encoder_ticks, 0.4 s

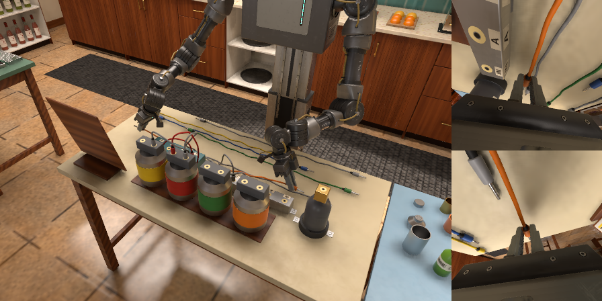R joints 12 30 -12 81 -26 -88 -54, 474 -506 55, 4 -50 -86, 100 -4 7, 14. L joints 18 13 -37 85 -12 -103 -46, 479 239 54, 6 43 -90, -100 0 -7, 14. Torso joints 925. Base. Camera 1361 451 935, -67 -38 -63, -50 87 0
2182,2386,1913,2965,1754,1044,1432,14,2257,2193,1631,3010,1909,873,1528,14,925,0,0,2048

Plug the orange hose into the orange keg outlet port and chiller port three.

2056,2407,1983,3150,1798,1045,1511,0,2125,2231,1718,3237,1955,927,1559,0,925,0,0,2048
